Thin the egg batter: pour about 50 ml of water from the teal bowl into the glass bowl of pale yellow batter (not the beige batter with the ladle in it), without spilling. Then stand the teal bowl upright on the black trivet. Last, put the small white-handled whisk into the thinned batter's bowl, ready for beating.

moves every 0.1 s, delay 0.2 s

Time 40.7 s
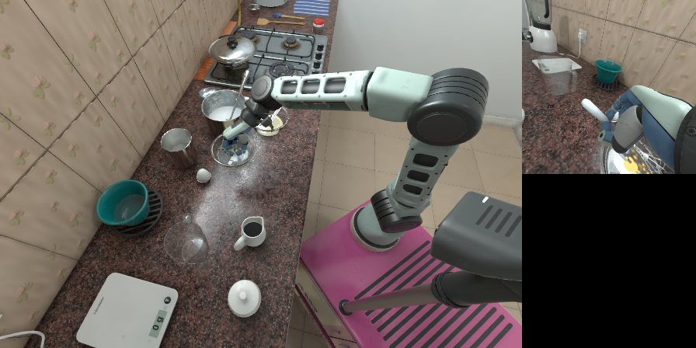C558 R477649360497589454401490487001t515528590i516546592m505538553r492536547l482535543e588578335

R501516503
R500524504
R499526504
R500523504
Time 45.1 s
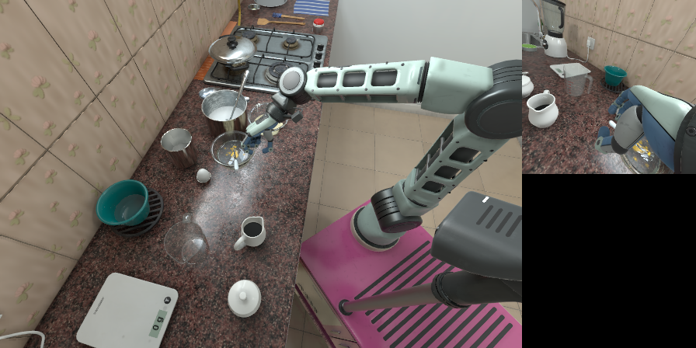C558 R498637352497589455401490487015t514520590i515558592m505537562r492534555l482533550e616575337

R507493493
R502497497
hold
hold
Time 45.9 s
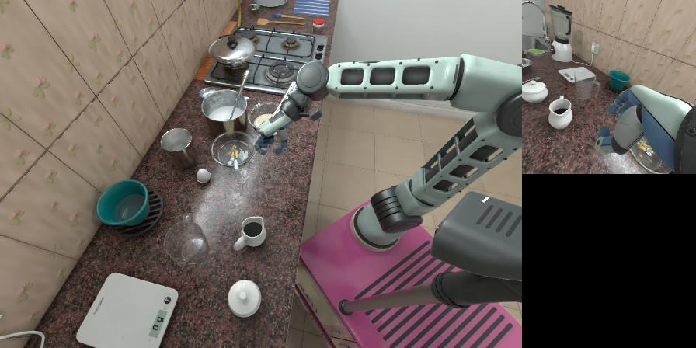C558 R505630347497589455401490487015t514520590i515558592m505537562r492534555l482533550e628576338

hold
hold
hold
hold
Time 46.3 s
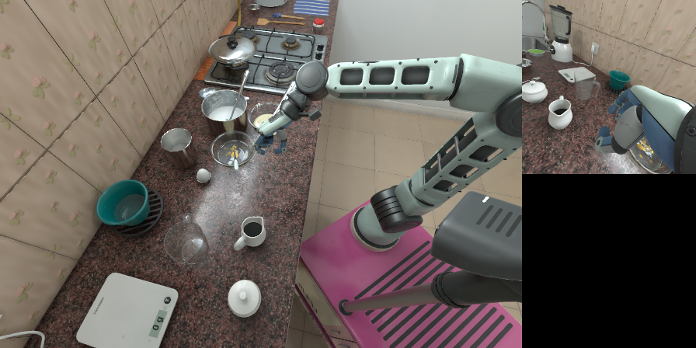C558 R505630347497589455401490487015t514520590i515558592m505537562r492534555l482533550e628576338

hold
hold
hold
hold
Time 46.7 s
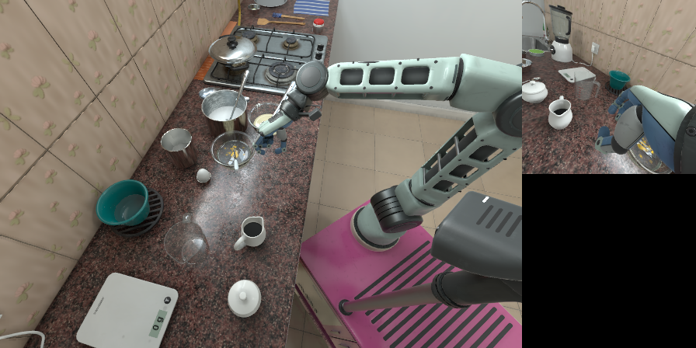C558 R505630347497589455401490487015t514520590i515558592m505537562r492534555l482533550e628576338

hold
hold
hold
hold
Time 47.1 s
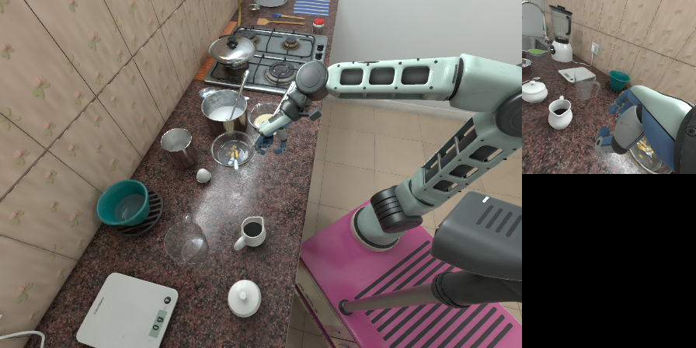C558 R505630347497589455401490487015t514520590i515558592m505537562r492534555l482533550e628576338

hold
hold
hold
hold
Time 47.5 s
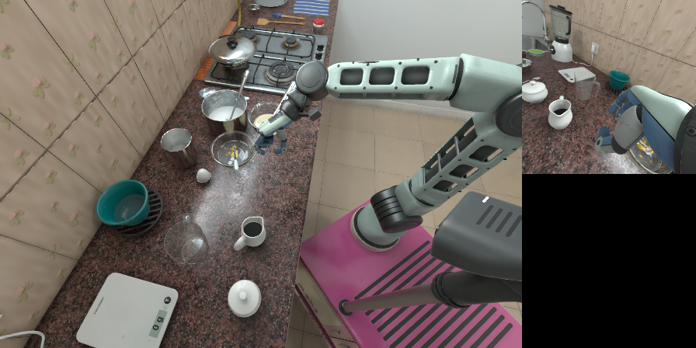C558 R505630347497589455401490487015t514520590i515558592m505537562r492534555l482533550e628576338

done
